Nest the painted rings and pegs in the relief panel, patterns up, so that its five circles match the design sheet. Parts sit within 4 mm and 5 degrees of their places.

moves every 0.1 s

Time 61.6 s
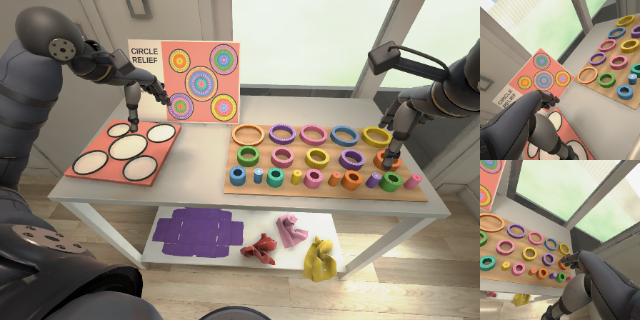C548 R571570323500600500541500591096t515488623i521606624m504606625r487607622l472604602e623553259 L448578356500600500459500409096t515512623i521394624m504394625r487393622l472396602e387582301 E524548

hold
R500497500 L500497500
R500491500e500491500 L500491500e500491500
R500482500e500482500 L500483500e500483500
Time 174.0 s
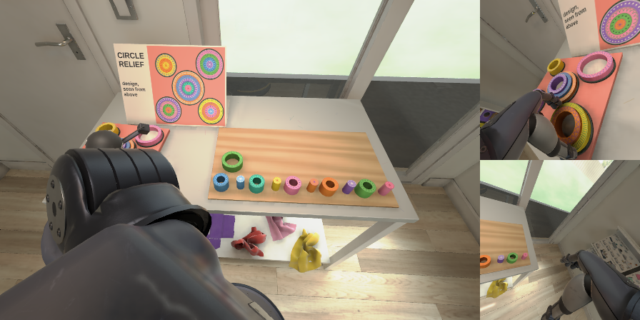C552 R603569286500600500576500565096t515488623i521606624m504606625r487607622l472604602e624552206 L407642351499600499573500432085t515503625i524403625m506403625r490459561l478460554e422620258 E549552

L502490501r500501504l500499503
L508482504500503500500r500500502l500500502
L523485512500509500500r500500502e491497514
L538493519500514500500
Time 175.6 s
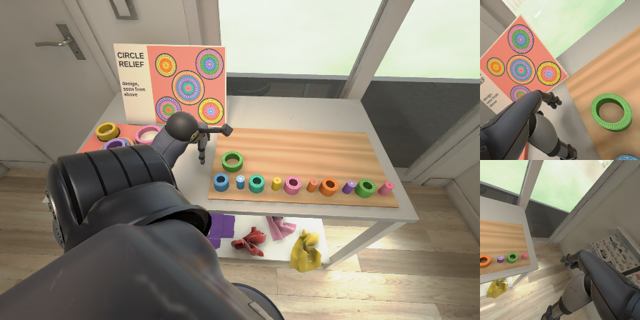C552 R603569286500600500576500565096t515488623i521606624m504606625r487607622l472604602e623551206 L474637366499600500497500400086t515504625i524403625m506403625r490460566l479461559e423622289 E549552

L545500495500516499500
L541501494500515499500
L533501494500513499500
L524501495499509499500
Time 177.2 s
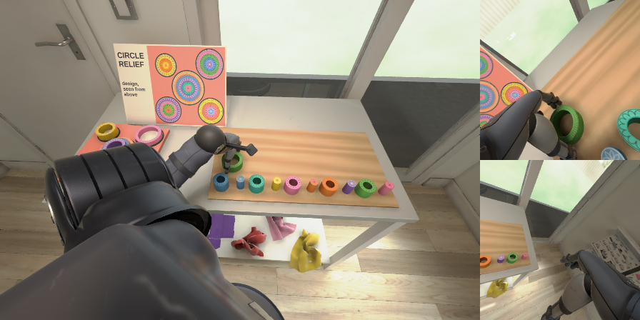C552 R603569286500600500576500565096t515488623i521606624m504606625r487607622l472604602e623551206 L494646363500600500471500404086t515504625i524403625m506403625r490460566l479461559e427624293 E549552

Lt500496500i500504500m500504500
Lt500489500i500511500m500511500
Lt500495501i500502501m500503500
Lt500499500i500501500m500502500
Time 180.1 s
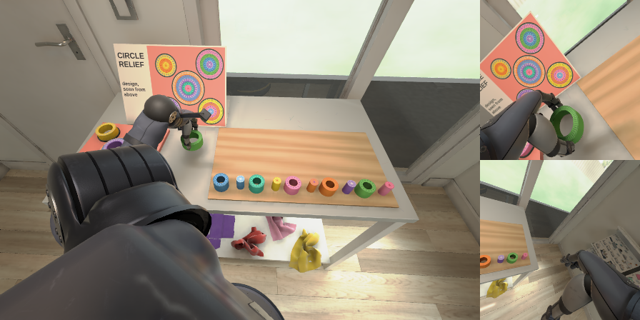C552 R603569286500600500576500565096t515488623i521606624m504606625r487607622l472604602e623552206 L457633378501600500496500400067t515495625i524412626m506412625r490458556l478458551e418619291 E549552

L452502518500492500500
L453502518500493501500
L453501518500494501500
L452501518500495500500
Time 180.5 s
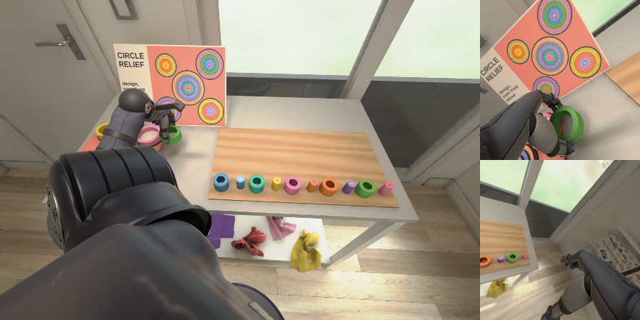C552 R603569286500600500576500565096t515488623i521606624m504606625r487607622l472604602e623552206 L436634385501600499506499400067t515495625i524412626m506412625r490458556l478458551e415617291 E549552

L453502518501496500500
L455502516501496501500
L459501515500496501500
L468502512
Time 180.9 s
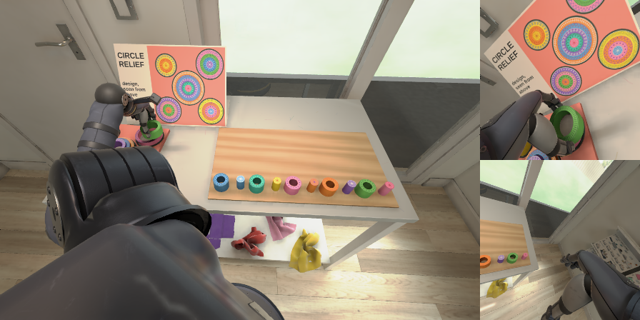C552 R603569286500600500576500565096t515488623i521606624m504606625r487607622l472604602e624552206 L418634392501600499511499401067t515495625i524412626m506412625r490458556l478458551e413613293 E549552

L477503508
L487502504501499500500
hold
hold
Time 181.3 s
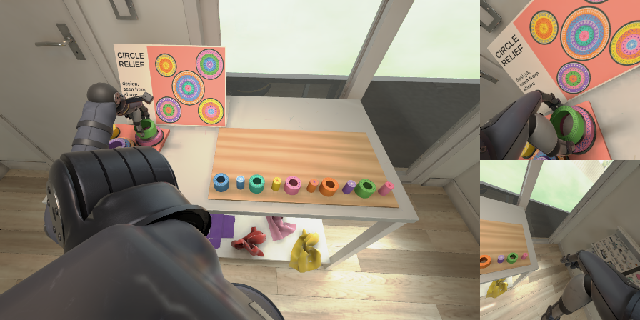C552 R603569286500600500576500565096t515488623i521606624m504606625r487607622l472604602e624552205 L413635394501600500512500401067t515495625i524412626m506412625r490458556l478458551e412612294 E549552

L501499500500500501500
hold
L500500500
L500505500500499499500
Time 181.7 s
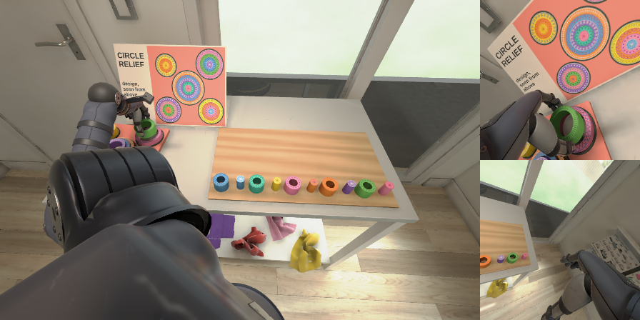C552 R603569286500600500576500565096t515488623i521606624m504606625r487607622l472604602e624552205 L413635394500600500512500401067t515495625i524412626m506412625r490458556l478458551e412612294 E549552

L500509500500496499500
L500507500500490499500
L500504500500484500500
L501502500500481500500
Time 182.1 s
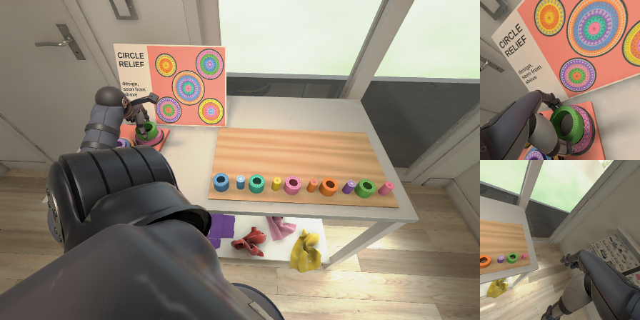C552 R603569286500600500576500565096t515488623i521606624m504606625r487607622l472604602e624552206 L413638394501600500529499404067t515495625i524412626m506412625r490458556l478458551e414615294 E549552

L501502500500481500500
L500502500500481500500e508505506
L500504500500482501500
L500506500500489501500
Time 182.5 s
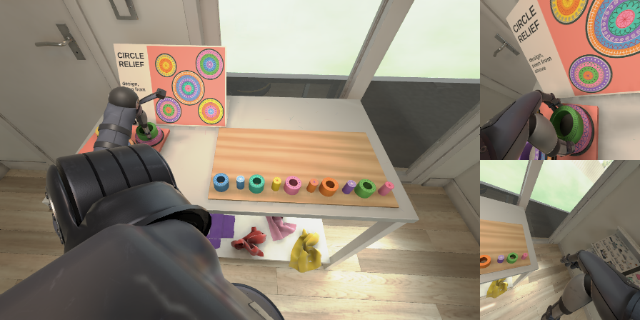C552 R603569286500600500576500565096t515488623i521606624m504606625r487607622l472604602e624552206 L414640394501600500553500415067t515495625i524412626m506412625r490458556l478458551e418617297 E549552

L500508500t500485499i500507499m500508499
L500506500t500495500i500502500m500503500
L500503500t500501500i500499500m500499500
Lt500502500i500497500m500498500
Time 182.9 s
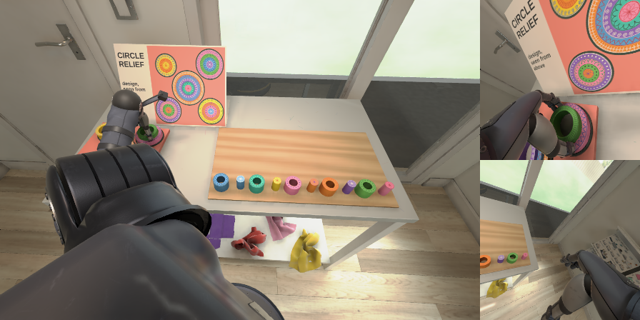C552 R603569286500600500576500565096t515488623i521606624m504606625r487607622l472604602e624552206 L413642394501600500554500416071t515497625i524411626m506411625r490458556l478458551e419618297 E549552

L500501500t500503500i500497500m500497500
Lt500503500i500496500m500496500
Lt500506500i500494500m500492500r500500503l501502502
Lm500494500r500501504l500501503
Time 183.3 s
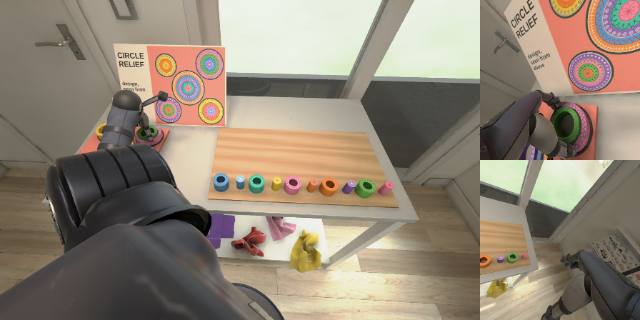C552 R603569286500600500576500565096t515488623i521606624m504606625r487607622l472604602e624552206 L413642394501600500554500416082t515502625i524405626m506405625r490458558l478459552e419618297 E549552

Lr500500505l501502505
Li500499500r500501504l500501503
R500496500e500496500 L500496499r500500503l501502503e499496500
R500489500e500489500 L500489499l501501503e499489500
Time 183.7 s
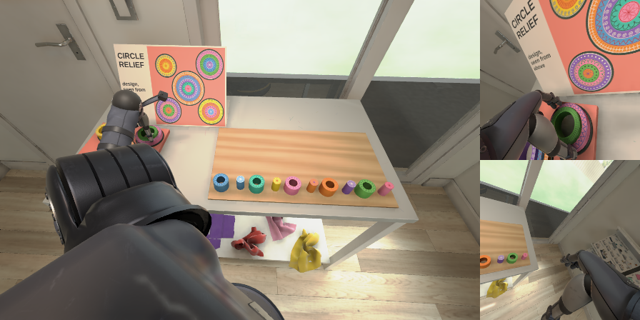C552 R603569286500600500576500565096t515488623i521606624m504606625r487607622l472604602e623552205 L413642394501600500554500416086t515504625i524403626m506403625r490459563l479461557e419619296 E549552

R500481500e500482500 L500480500r500500502e499482500
R500475499e500477501 L500475500r500500502l500500502e499478502
R500475499e500477501 L500475500e500478501
R500477500e500478501 L500477500r500501501e500478500
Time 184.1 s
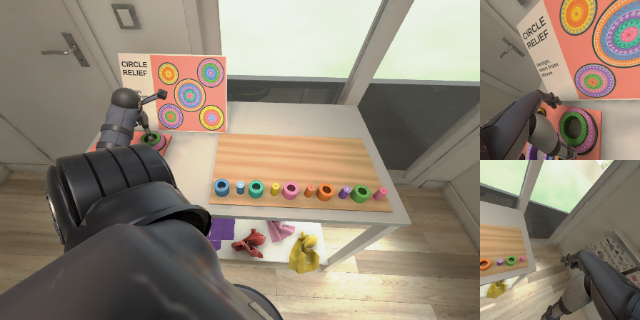C552 R603567286500600500576500565096t515488623i521606624m504606625r487607622l472604602e623552206 L413640394501600500554500416086t515504625i524403626m506403625r490459565l479461559e419619297 E549552

R500478500e500478500 L500478500r500501501e500478500
R500479500e500478500 L500479500e500479500
R500480500e500479500 L500480500e500480500
R500480500e500481500 L500480500e500480500
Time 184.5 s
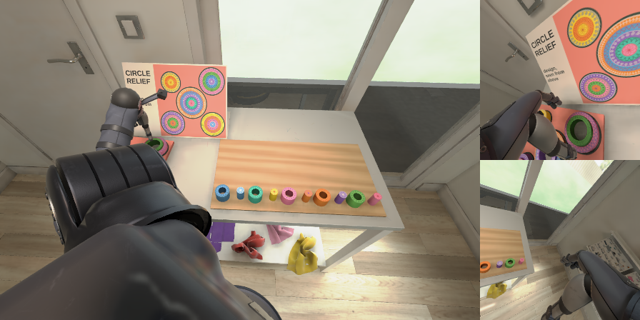C552 R603567286500600500576500565096t515488623i521606624m504606625r487607622l472604602e623551206 L413640394501600500554500416086t515504625i524403626m506403625r490460566l479461559e419619297 E549552

R500481500e500481500 L500481500e500480499
R500486500e500483499 L500485500e501481498
R500493500 L500493499e501488498
hold
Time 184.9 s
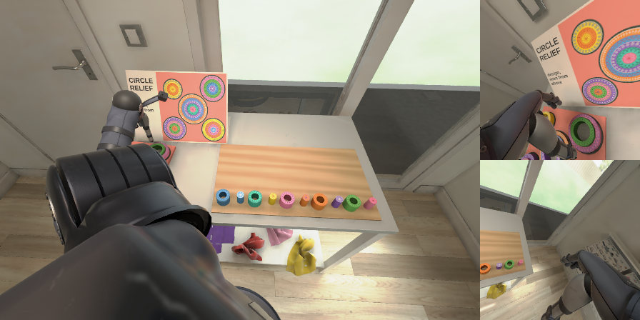C552 R603569286500600500576500565096t515488623i521606624m504606625r487607622l472604602e624552206 L413642394501600500554500416086t515504625i524403626m506403625r490460566l479461559e419618297 E549552

hold
hold
hold
R500499499 L516500498500503500500t500498500i500502500m500502500
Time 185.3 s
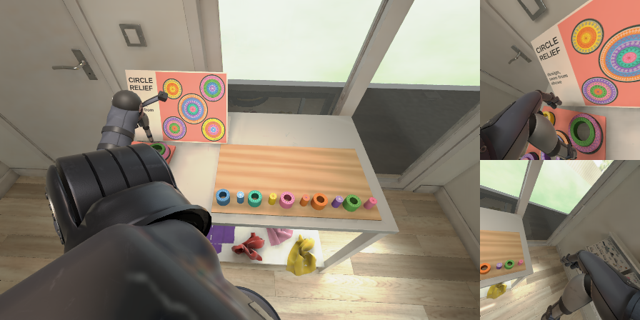C552 R603569286500600500576500565096t515488623i521606624m504606625r487607622l472604602e624551206 L414642394501600500554500416086t515504625i524403626m506403625r490460566l479461559e419618296 E549552

L533502496500506500500t500490500i500510500m500511500
L546504495500508500500t500489500i500511500m500511500
L551504494500510500500t500498500i499500500m500501500
L554504493500512500500t500492500i499503500m500504500r500500499l500499499
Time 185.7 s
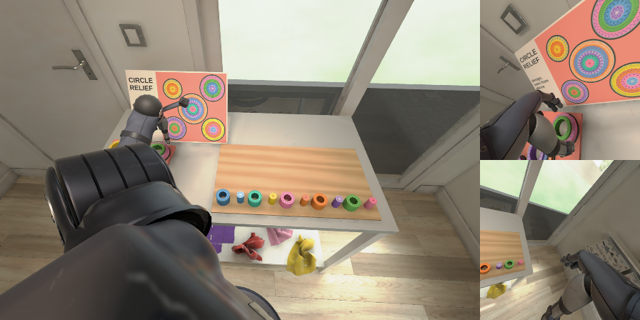C552 R603569286500600500576500565096t515488623i521606624m504606625r487607622l472604602e623551206 L434644392500600500542500409070t515495625i524410626m506411625r490460566l479461559e423621295 E549552

L554505492500512499500t500501500i499500500m500501500r500500501l500500501
L553505491500512499500t500492500i500505500m500506500r500500499l500500499e508505501
L553504491500513500500t500500499i501502500m500501500r500500501l500500501
L553504490500513500500t500496500i500502500m500503500r499500500
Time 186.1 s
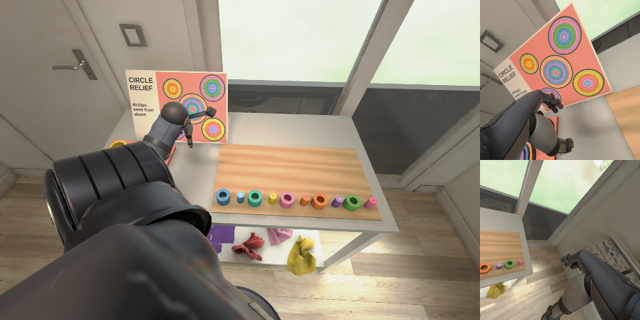C552 R603569286500600500576500565096t515488623i521606624m504606625r487607622l472604602e624551206 L457646388500600500524500403060t515490624i524415626m506415626r490460566l478461559e427623296 E549552

L553504490500513499500t500502500m500499500r500500501
L553505489500514499500
L553505488500514500500
L552505488500514500500
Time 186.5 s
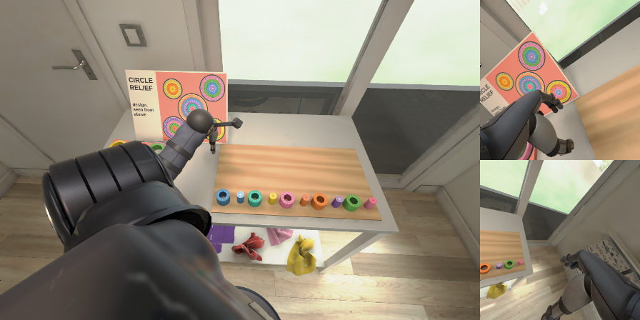C552 R603569286500600500576500565096t515488623i521606624m504606625r487607622l472604602e624551206 L480648383500600500505500400062t515491625i523415626m506415625r490460566l478461560e432626298 E549552

L552504487500514499500
L552504486500514499500
L552504486500515500500e516503511
L552505485500515500500e517502512
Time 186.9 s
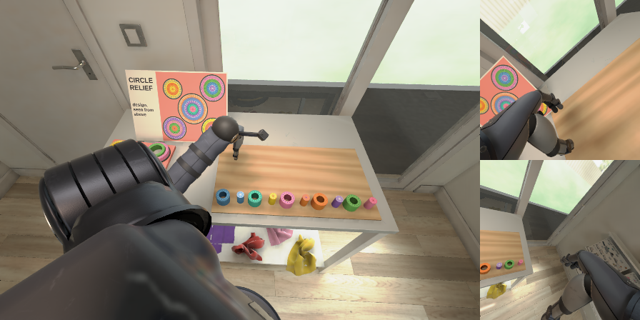C552 R603569286500600500576500565096t515488623i521606624m504606625r487607622l472604602e623551206 L502650377500600500483500401062t515491625i523415626m506415625r490460566l478461560e439628302 E549552

L552505485500514499500
L551505484499514499500
L551504483500514500500
L551504482500514500500
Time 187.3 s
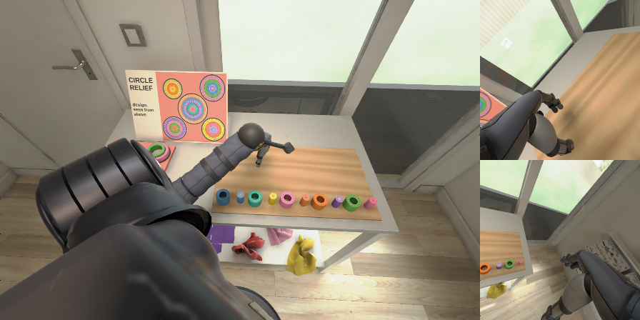C552 R603569286500600500576500565096t515488623i521606624m504606625r487607622l472604602e624551206 L524652370500600500463500407062t515492625i523415626m506415625r490460566l478461560e449630306 E549552

L551505482500514499500
L551504482500513499500
L550504481500513499500
L550504480500512500500
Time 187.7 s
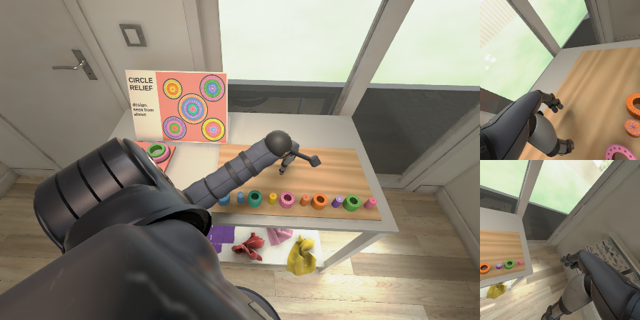C552 R603569286500600500576500565096t515488623i521606624m504606625r487607622l472604602e623551206 L546654362500600500445500416062t515492625i523415626m506415625r490460566l478461560e462631308 E549552

L550505480500512500500
L550505479500512499500
L549504478500511499500
L549504477500511500500e532495502
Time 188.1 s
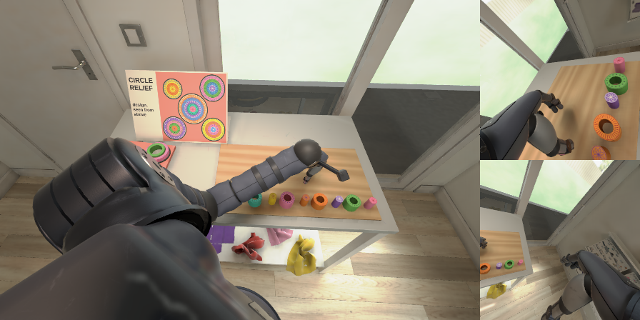C552 R603569286500600500576500565096t515488623i521606624m504606625r487607622l472604602e623551206 L567656353500600500432500427062t515492625i523415626m506415625r490460566l478461560e476631309 E549552

L549504477500511500500e529491511
L548504477500510499500e527487516
L548505477500509499500e527483519
L545505477500508499500e529482517
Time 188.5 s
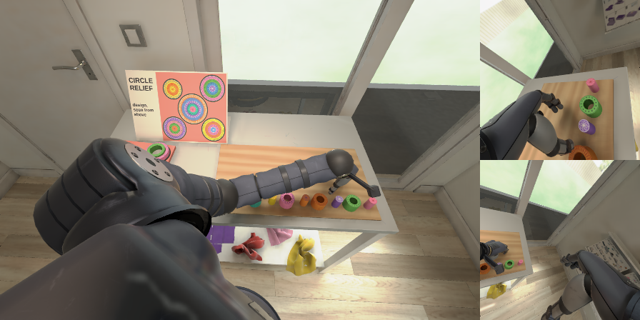C552 R603569286500600500576500565096t515488623i521606624m504606625r487607622l472604602e623551205 L588659343500600500422500438062t515492625i523415626m506415625r490460566l478461560e489625315 E549552

L540504479500508499500e528483514
L532504483500506499500e524487506
L523503488500504500500
L512502492
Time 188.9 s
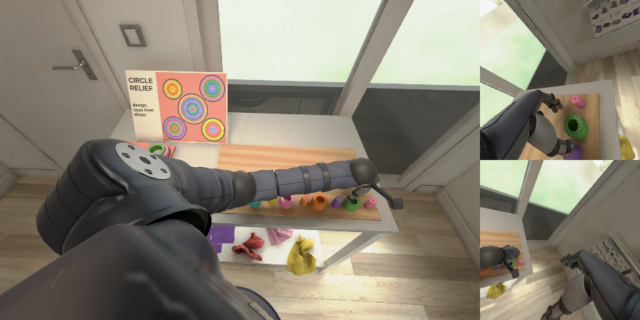C552 R603569286500600500576500565096t515488623i521606624m504606625r487607622l472604602e623551206 L601660336500600501417500444062t515492625i523415626m506415625r490460566l478461560e500619318 E549552

hold
hold
hold
hold
hold
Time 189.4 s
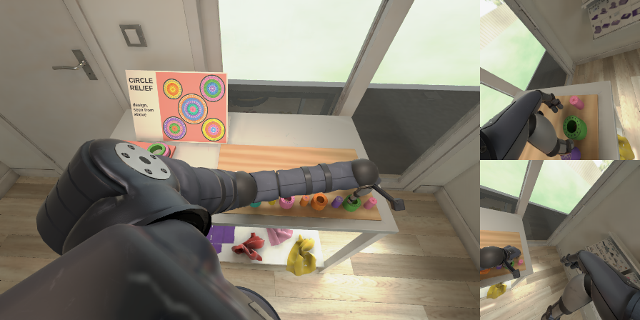C552 R603569286500600500576500565096t515488623i521606624m504606625r487607622l472604602e624551205 L601660336500600501417500444062t515492625i523415626m506415625r490460566l478461560e500619317 E549552

L499510499
L499520498
L499523498
L500518499
